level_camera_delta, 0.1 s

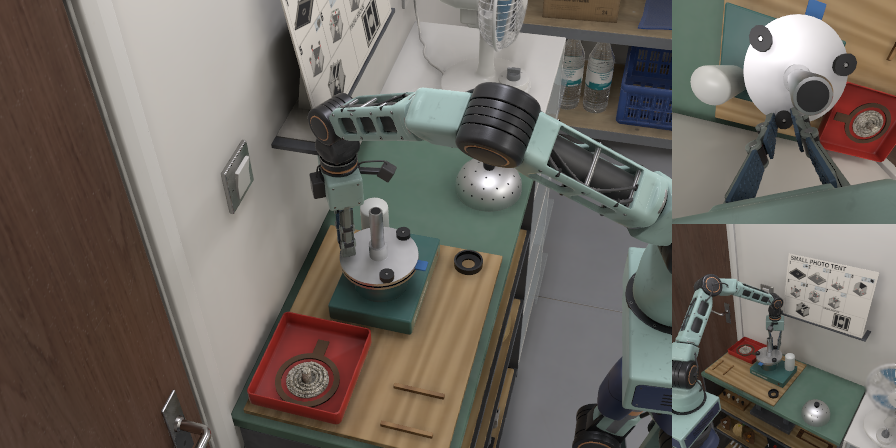R -80 1188 1167, -1 100 0, 21 1 -98, 24. Base. Camera 2188, -6 70 71, 100 8 0

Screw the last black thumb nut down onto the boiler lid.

R500500500499559500476
